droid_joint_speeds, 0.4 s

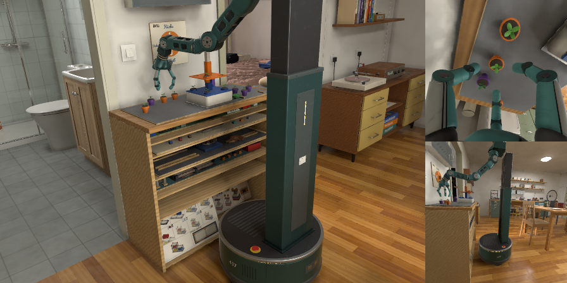R joints -19 38 58 -11 -61 -153, 612 182 915, -5 10 -99, -100 6 6, 68, tips 0 -42 152, 37 21 152, -37 21 153. Torso joints 769. Base. Camera -976 1150 1307, 72 -59 -37, -65 -76 -4

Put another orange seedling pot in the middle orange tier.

[0.00, 0.01, -0.10, -0.01, 0.09, 0.02, 0.58, 0.000, 0.013, 0.000, -0.010, -0.005, 0.000, 0.013, -0.007, 0.000, 0.000, 0.000, 0.000, 0.000]
